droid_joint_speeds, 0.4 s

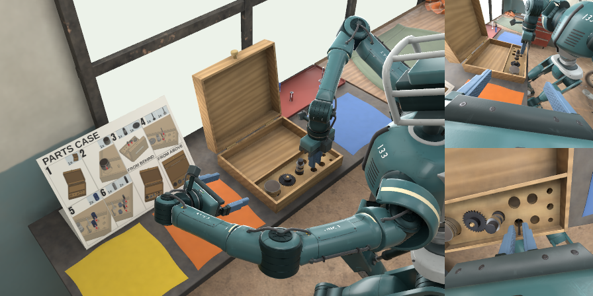R joints 118 24 -111 125 -72 70 -64, 315 -58 863, -1 -1 -100, -40 -92 1, 16. L joints 110 50 -124 66 -5 99 -105, 469 245 981, -38 -85 -37, -91 41 0, 110. Torso joints 268. Base. Camera 99 956 1907, 34 -63 -69, -90 -43 -5

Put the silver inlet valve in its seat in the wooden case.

[0.09, 0.04, 0.12, -0.03, 0.16, 0.12, -0.06, 0.86, 0.00, 0.00, 0.00, 0.00, 0.00, 0.00, 0.00, 0.00, 0.000, 0.000, 0.000, 0.000]
